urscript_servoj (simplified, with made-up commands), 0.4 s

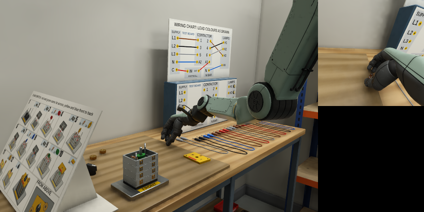R joints 4 19 65 30 -38 -5, 746 59 36, 19 43 -89, 98 -14 14, 31, tips 19 31 149, 30 81 150, 9 82 150, -13 48 79. Torso joints 796. Base. Camera -262 517 399, 91 -37 -19, -38 -93 2
servoj([0.0775, 0.3331, 1.1262, 0.5233, -0.6716, -0.0848])
rq_move(186)
set_thumb([0.019, 0.031, 0.149])
set_index([0.030, 0.081, 0.150])
set_middle([0.009, 0.082, 0.150])
set_ring([-0.013, 0.048, 0.079])
set_torso([0.796])
set_base([0.000, 0.000, 0.0000])

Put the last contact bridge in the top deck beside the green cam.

servoj([0.0773, 0.3328, 1.1271, 0.5220, -0.6718, -0.0837])
rq_move(212)
set_thumb([0.019, 0.036, 0.149])
set_index([0.031, 0.074, 0.150])
set_middle([0.009, 0.075, 0.150])
set_ring([-0.013, 0.048, 0.080])
set_base([0.000, 0.000, -0.0003])
